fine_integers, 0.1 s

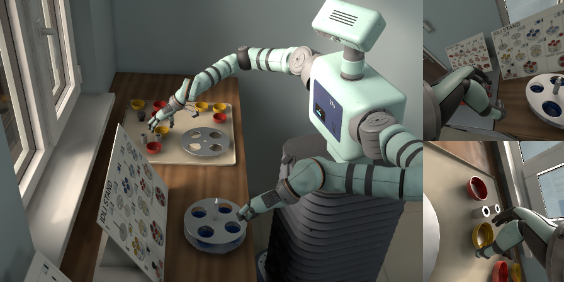R 559 -402 43, 5 -31 -95, 99 16 0, 66, tips 13 0 105, 18 79 106, 3 79 105. L 469 313 233, 12 -35 -93, -97 -24 -4, 26, tips 14 -13 91, 13 -66 91, 5 -36 62. Base. Camera 842 1094 1070, -25 -77 -58, -96 28 5
55943,-40156,4308,18736,21976,-2983,6598,1282,6,10498,1767,7869,10571,347,7859,10540,46921,31283,23302,22810,-17927,4701,2604,1361,-1277,9085,1326,-6645,9133,541,-3637,6203,0,0,0

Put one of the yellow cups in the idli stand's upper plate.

55893,-40160,3067,18615,21976,-3001,6312,1287,296,10497,1767,7469,10571,347,7459,10540,46913,31286,23295,22807,-17920,4703,2640,1357,-1293,9087,1254,-6669,9125,543,-3709,6137,4,7,2
